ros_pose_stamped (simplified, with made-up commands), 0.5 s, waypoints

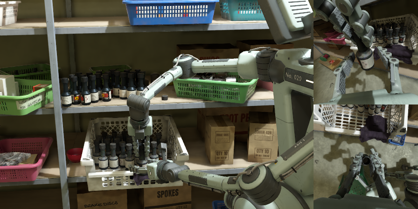R 494 -388 234, -15 -42 -89, -94 33 0, 20. L 497 -396 176, 26 -94 -24, -96 -26 0, 72. Camera 867 944 808, -30 -91 -27, -95 31 -2
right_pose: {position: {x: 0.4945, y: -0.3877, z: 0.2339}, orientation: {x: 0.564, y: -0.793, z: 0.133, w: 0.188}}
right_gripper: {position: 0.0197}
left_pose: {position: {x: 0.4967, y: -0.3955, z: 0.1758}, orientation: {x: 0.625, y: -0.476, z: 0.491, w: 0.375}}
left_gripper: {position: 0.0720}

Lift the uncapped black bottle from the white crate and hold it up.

right_pose: {position: {x: 0.4944, y: -0.3876, z: 0.2342}, orientation: {x: 0.564, y: -0.793, z: 0.133, w: 0.188}}
right_gripper: {position: 0.0162}
left_pose: {position: {x: 0.4978, y: -0.3984, z: 0.1747}, orientation: {x: 0.626, y: -0.477, z: 0.491, w: 0.374}}
left_gripper: {position: 0.0350}
